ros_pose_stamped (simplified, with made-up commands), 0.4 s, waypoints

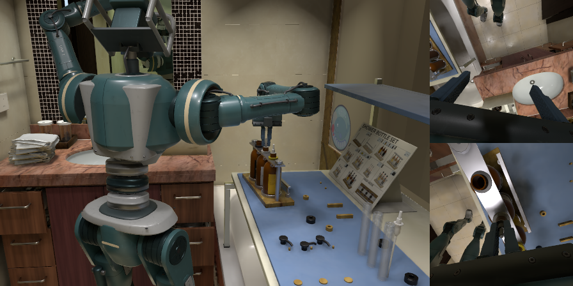R 504 -260 1065, 0 0 -100, 42 -91 0, 11. L 346 231 1414, 0 0 -100, 0 100 0, 110. Base. Camera -816 -667 1462, 87 41 -28, 43 -90 0
right_pose: {position: {x: 0.5036, y: -0.2602, z: 1.0650}, orientation: {x: 0.976, y: 0.217, z: 0.000, w: 0.001}}
right_gripper: {position: 0.0106}
left_pose: {position: {x: 0.3465, y: 0.2310, z: 1.4141}, orientation: {x: -0.001, y: 1.000, z: 0.000, w: 0.000}}
left_gripper: {position: 0.1100}
base: {forward: 0.0000, left: 0.0000, turn_left: 0.000}

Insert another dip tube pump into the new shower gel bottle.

right_pose: {position: {x: 0.5037, y: -0.2602, z: 1.0650}, orientation: {x: 0.976, y: 0.217, z: 0.000, w: 0.001}}
right_gripper: {position: 0.0266}
left_pose: {position: {x: 0.3464, y: 0.2308, z: 1.4142}, orientation: {x: -0.001, y: 1.000, z: 0.000, w: 0.000}}
